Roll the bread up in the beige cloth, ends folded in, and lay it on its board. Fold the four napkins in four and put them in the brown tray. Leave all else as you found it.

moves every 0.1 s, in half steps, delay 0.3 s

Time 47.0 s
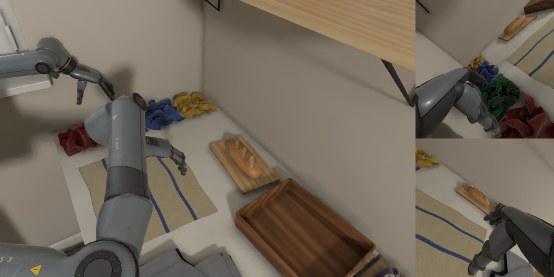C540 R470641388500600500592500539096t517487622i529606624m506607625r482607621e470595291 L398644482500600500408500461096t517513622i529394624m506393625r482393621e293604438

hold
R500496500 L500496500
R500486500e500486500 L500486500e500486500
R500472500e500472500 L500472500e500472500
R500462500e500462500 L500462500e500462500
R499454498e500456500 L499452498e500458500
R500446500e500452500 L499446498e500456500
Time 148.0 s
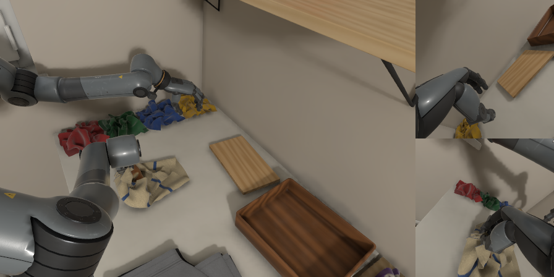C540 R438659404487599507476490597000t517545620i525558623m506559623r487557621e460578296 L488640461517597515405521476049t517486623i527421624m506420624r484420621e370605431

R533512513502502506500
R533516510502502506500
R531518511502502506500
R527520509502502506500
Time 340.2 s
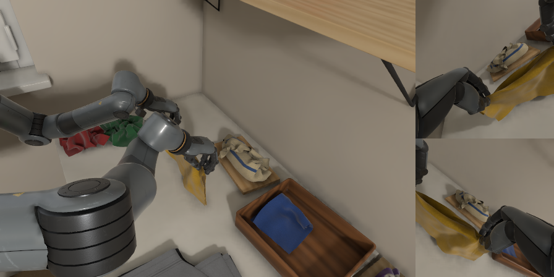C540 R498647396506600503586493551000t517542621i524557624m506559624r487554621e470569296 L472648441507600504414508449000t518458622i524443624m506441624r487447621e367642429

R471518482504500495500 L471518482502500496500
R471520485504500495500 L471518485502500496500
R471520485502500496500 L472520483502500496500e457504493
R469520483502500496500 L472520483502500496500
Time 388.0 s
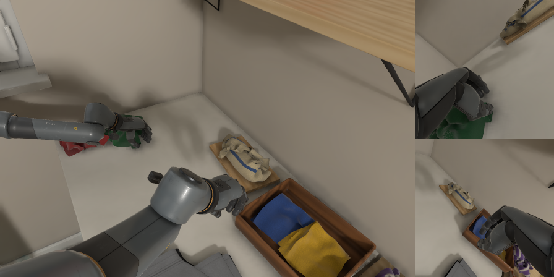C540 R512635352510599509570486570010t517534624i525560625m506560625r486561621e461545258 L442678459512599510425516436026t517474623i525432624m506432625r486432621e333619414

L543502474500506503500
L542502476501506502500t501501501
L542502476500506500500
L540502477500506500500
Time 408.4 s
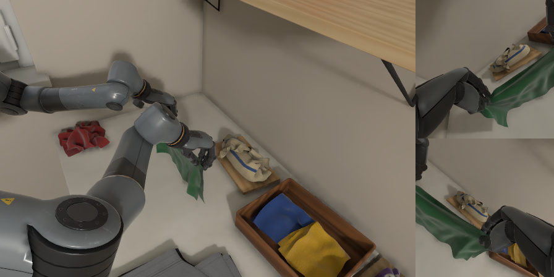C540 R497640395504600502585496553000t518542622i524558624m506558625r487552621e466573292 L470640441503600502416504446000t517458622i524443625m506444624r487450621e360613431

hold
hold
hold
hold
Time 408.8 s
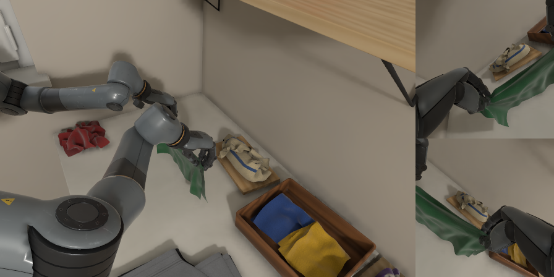C540 R497640395504600502585496553000t518542622i524558624m506558625r487552621e466573292 L470640441503600502416504446000t517458622i524443625m506444624r487450621e360613431

hold
hold
hold
hold
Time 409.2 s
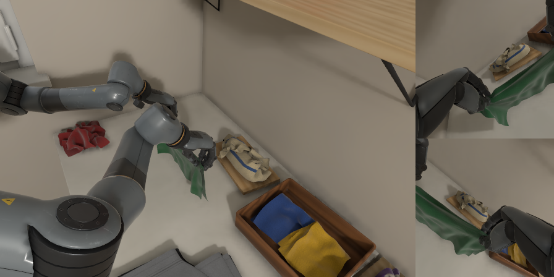C540 R497640395504600502585496553000t518542622i524558624m506558625r487552621e466573292 L470640441503600502416504446000t517458622i524443625m506444624r487450621e360613431

hold
hold
hold
hold
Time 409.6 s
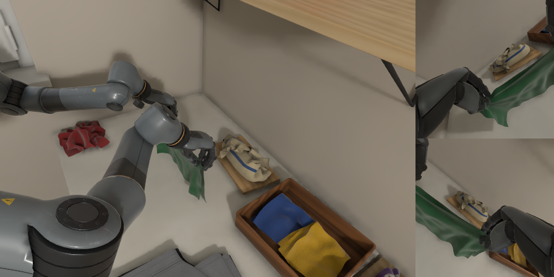C540 R497640395504600502585496553000t518542622i524558624m506558625r487552621e466573292 L470640441503600502416504446000t517458622i524443625m506444624r487450621e360613431

hold
hold
hold
hold
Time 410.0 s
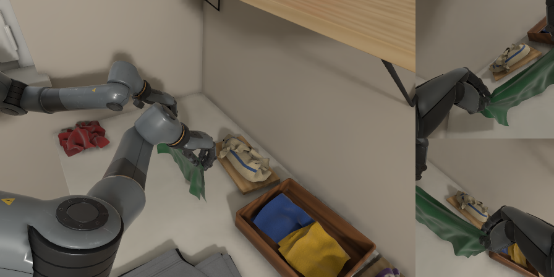C540 R497640395504600502585496553000t518542622i524558624m506558625r487552621e466573292 L470640441503600502416504446000t517458622i524443625m506444624r487450621e360613431

hold
R500502500 L500502500
R496516498502502499500 L496516498502502496500
R492530496503502498500 L494530495504504495500
R488534494504502495500 L488534491504506495500
R485532494504504495500 L484530489502506493500
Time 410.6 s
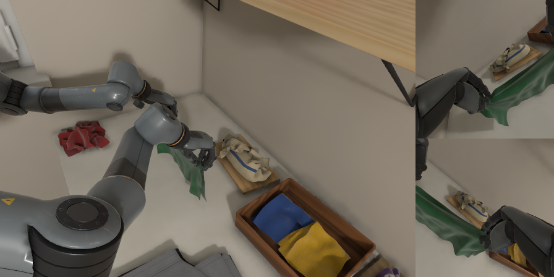C540 R497640395504600502585496553000t518542622i524558624m506558625r487552621e466573292 L470641441503600502416504446000t517458622i524443625m506444624r487450621e360613431

R480526490505502494500 L479526489504502492500
R476522485505500494500e493514485 L476522485505500494500
R471520482504500495500 L473518481504500495500
R468516481504500495500 L470516480502500493500
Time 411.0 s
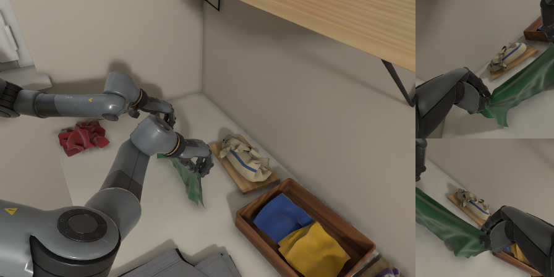C540 R494647394507600504586492551000t518542622i524558624m506558625r487552621e464578291 L468647439507600504414509449000t517458622i524443625m506444624r487450621e354615429

R468516481504500495500 L468516481502500493500
R468518481502500493500 L468518481504500495500i499512495
R468520481504500492500 L469520483505500494500
R471520482505500494500 L471522485505500494500e462500486
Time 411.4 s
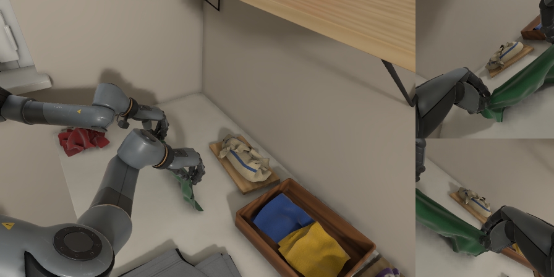C540 R489651391511599507585486551000t518542622i524558624m506558625r487552621e462582287 L463651436513599507415515450000t517458622i524443625m506444624r487450621e346616426

R472522483504500495500 L472522483504500495500e463498488
R472524483502500493500 L472522483502500493500
R472522483504500492500 L472522483504500492500
R471522482504500492500e489514488 L469524483505500494500
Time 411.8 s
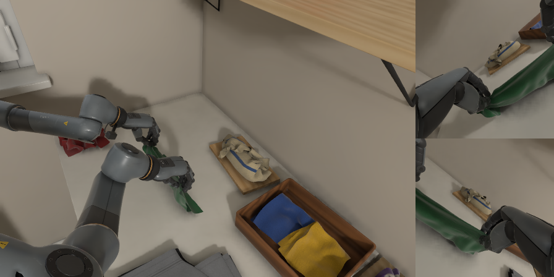C540 R482655387517598510584480550000t518542622i524558624m506558625r487552621e459586283 L456656432517598511416520450000t517458622i524443625m506444624r487450621e337617422

R471524482504500492500 L469524483505500494500
R472524483505500494500 L472524483504500492500
R473526485504500495500 L473524485502500493500
R475526484504500495500 L473526485504500495500
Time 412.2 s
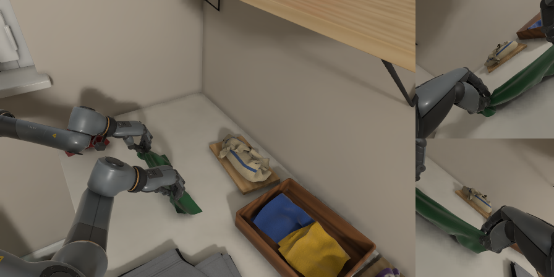C540 R476660384522597513583474549000t518542622i524558624m506558625r487552621e456590280 L450660428522597514417526451000t517458622i524443625m506444624r487450621e330617418

R473526485504500495500 L475526487504500495500
R473526485502500493500 L475526487502500493500e476496478
R473526485502500493500 L475526487502500493500e476494478
R475526484504500495500 L475528487504500495500e478494474
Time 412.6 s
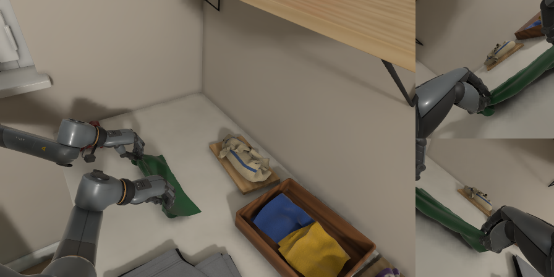C540 R470665380526595516582469548000t518542622i524558624m506558625r487552621e452594278 L444666425527595516418532452000t517457622i524443625m506444624r487450621e323616412

R475524484505500494500 L473526485505500494500e479494473
R472526483505500494500 L472524483504500492500e479494476
R472524483504500492500 L471524485502500493500e479492483
R473520485502500493500 L475522487504500495500
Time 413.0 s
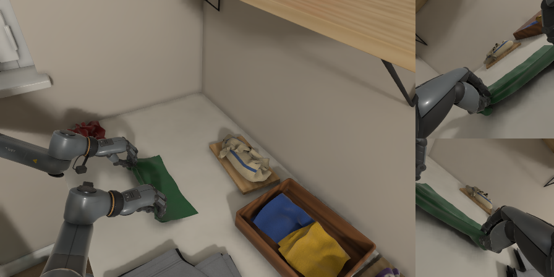C540 R465671377531593518580464547000t518542622i524558624m506558625r487552621e449598276 L439671422531593519420536453000t517457622i524443625m506444624r487450621e318615406

R483512491 L484512492
R495504496
L500500500
hold
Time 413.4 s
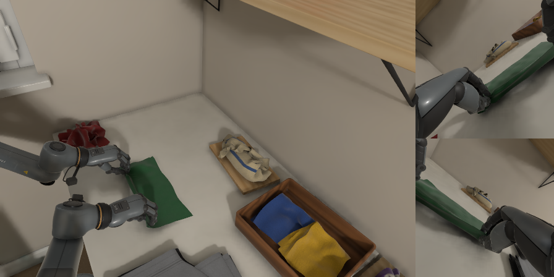C540 R459676374536591521578458546000t518542622i524558624m506558625r487552621e445601275 L433676418536591521422542454000t517457622i524443625m506444624r487450621e313613402

hold
hold
R499500498t501512495i499490496m500494497 L497500500t501486495i499511496m500505498r500499500
R495500496t500504498i500495498m500497498r500504500 L496500498t500495498i500506498m500501499r500496500
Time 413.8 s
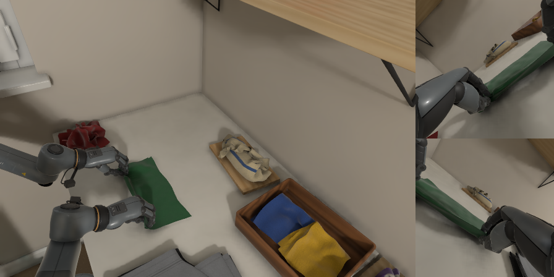C540 R458676373536591521578458546000t518542622i524558624m506558625r487552621e444602275 L432677418536591521422542454000t517457622i524443625m506444624r487450621e313613402

R494500495496500508500t499490502i500504500m500505500r499511500e508492497 L495498496495498506500t500509501i500495500m500493500r499488500
R494500495492500516500t499491502i500503500m500503500r499508500 L492498496489498516500t499508501i500498500m500497500r499493500
R494500495489500521500t499484502i501509501m500508501r499508500 L492498496487500523500t499514501i501492500m500492500r499492500
R492500496485500524500t500494501i500503500m500502500r500502500 L492500493485500524500t500506501i500497500m500498500r500497500
R490500497485500524500t500492500i501507500m500506500r499507500 L491502492485500524500t500508500i501493500m500493500r499492500
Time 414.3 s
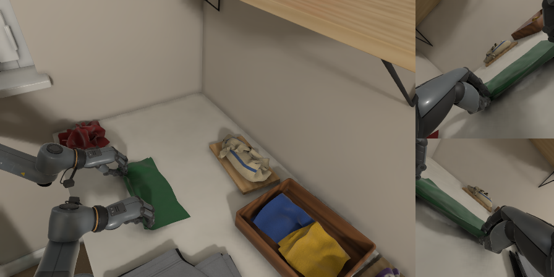C540 R457676373534592520579461547001t517541622i524558624m506559624r487557621e445601275 L432677418535592520421540453000t517459622i524443624m506443624r487445621e312613401

R486502495485500524500t500499500i500501500m500501500r500503500 L488502494487502525500t500502500i500497500m500498500r500496500
R487502493485500524500t500494500i501507500m500507500r499507500e515484503 L487502493487502525500t500507500i501492500m500493500r499492500
R486502491487500523500t500492500i501508500m500509500r499509500 L486502491487500523500t500510500i501490500m500491500r499491500
R486502491491500517500t500492500 L484504489491500517500i501492500r499492500
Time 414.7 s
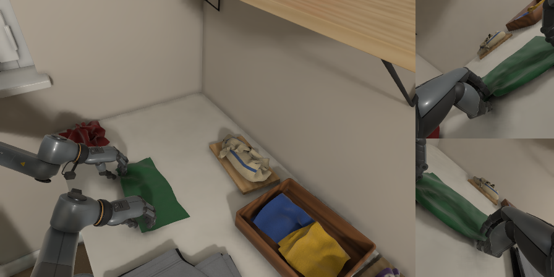C540 R455677371518598511584479550020t517528624i525565624m506565625r486564621e447599274 L429677416519598510416521450017t517470623i525437624m506436624r486437621e313613404

R484502489494500509500 L484504489493500510500
R486504491498500504500r500501500 L486502491
R485502494 L487500493
R489496496 L491496494
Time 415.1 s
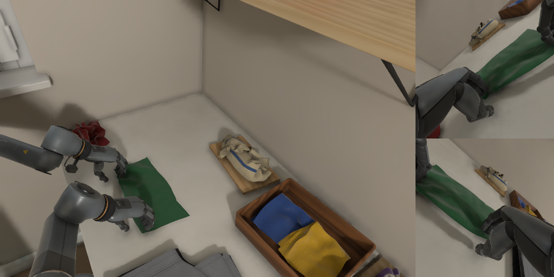C540 R451678369502600502586498551037t517521624i526573624m506574625r485574621e449596274 L426678414502600501414503449037t517480623i526426625m506427624r485426621e315613409

R495486496t500498500i500503500m500502500r500502500 L496488498t500502500i500497500m500497500r500497500
R500472500t500497500 L500472500502500499500
R504456502500500497500m500502500r500502500e512484496 L504456502503500498500t500503500m500497500
R511448504502500496500t500496500i500503500m500503500r500504500e518478497 L509448506503500498500t500504500i500497500m500497500r500497500
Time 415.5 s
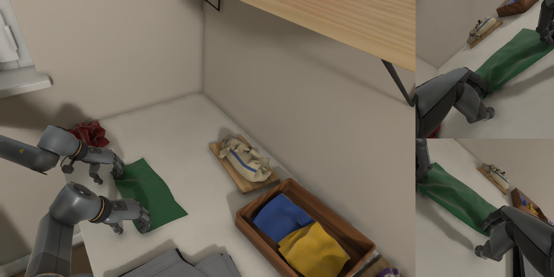C540 R448678368500600501586500551040t517519624i526575625m506575625r485575621e449596273 L423678412501600500414500449040t517482623i526425625m506425624r485425621e314612409

R514448509502500496500m500503500 L513448507502500496500
R512466509r500502500 L510466507
hold
R500500500
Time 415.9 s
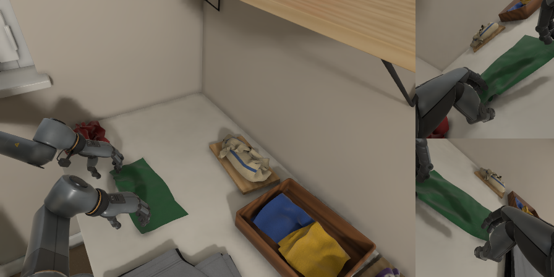C540 R449669368502600502586498551046t516515624i526578625m506578625r485578621e451593271 L424669413502600501414503449046t517485623i526422625m506422624r485422621e313612409

hold
hold
hold
R502498509502488499500 L515492519502494499500t500498500i500501500r500503500
R503494518502474499500 L530482540503488498500t501493500i500503500m500501500r501506500
